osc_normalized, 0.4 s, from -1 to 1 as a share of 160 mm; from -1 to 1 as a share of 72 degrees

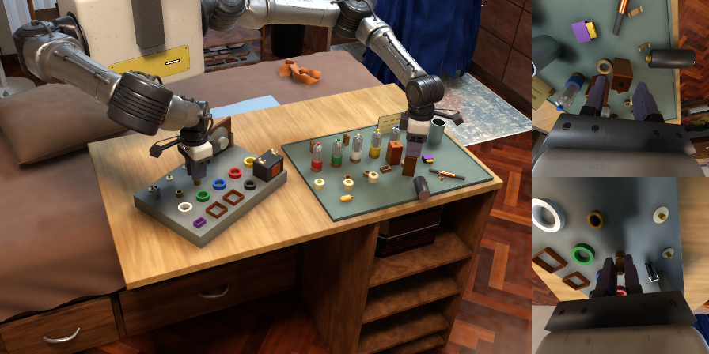R 224 38 865, 1 0 -100, -100 -2 -1, 15. L 454 583 879, 1 0 -100, 68 -73 0, 44. Base. Camera 1344 -492 1829, -65 43 -62, 54 84 1

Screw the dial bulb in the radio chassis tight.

[0.000, 0.000, 0.000, -0.001, -0.001, -0.612, 0.79, 0.000, 0.000, 0.000, 0.000, 0.000, 0.000, 0.07, 0.000, 0.000, 0.000]
